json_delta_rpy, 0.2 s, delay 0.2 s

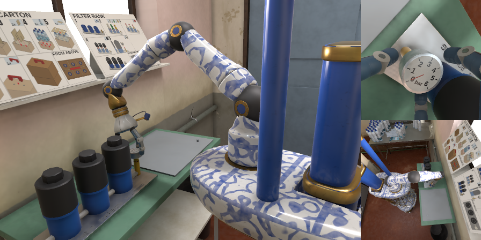R 475 123 105, -37 0 -93, -46 87 19, 61, tips 0 -38 146, 34 19 146, -33 20 147. Base. Camera -276 679 541, 64 -70 -32, -75 -66 -5

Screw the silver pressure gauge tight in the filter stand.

{}
